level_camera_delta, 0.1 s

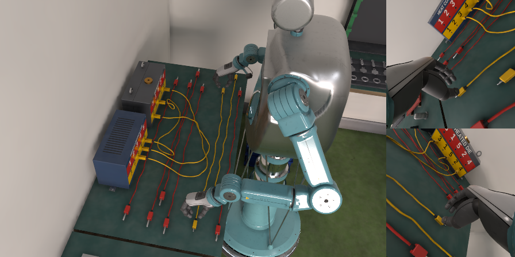R 178 1210 1407, 1 99 12, -99 0 10, 20, tips 15 30 124, 24 64 125, 7 64 125. L 43 1211 708, -4 99 -11, 97 1 -24, 18, tips 15 -30 124, 24 -64 125, 6 -64 125. Base. Camera 2048, 2 73 68, 100 -3 0

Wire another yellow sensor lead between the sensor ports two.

R503503502500504499500t500499500i500500500m500500500 L501502498499496498501t500501500i500500500m500499500 B500500500
